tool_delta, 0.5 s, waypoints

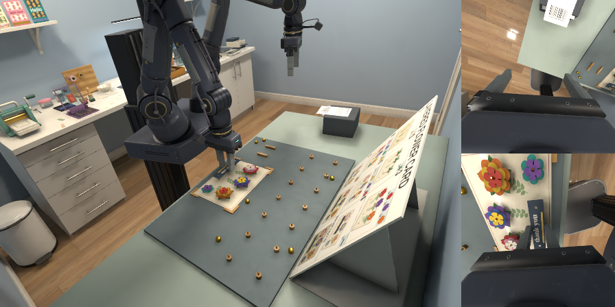R -74 483 696, 0 100 0, -80 0 60, 27. L 211 294 1045, 0 100 0, -36 0 -93, 110. Base. Camera 522, -7 53 84, 99 13 0

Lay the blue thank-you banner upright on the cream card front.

R502502513500500500498 L500500500500500500500 B500500500
